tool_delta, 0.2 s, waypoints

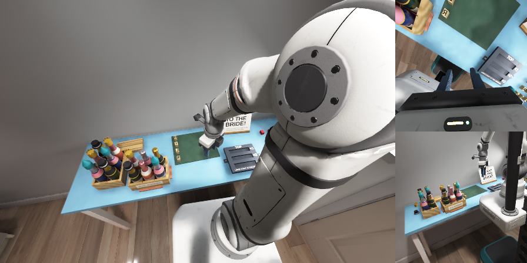R 57 540 362, -1 100 0, 66 1 75, 43. Base. Head -8 49. Camera 765, 0 75 66, 100 0 0

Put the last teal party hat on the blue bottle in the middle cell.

R458551514499499491497 B500500500
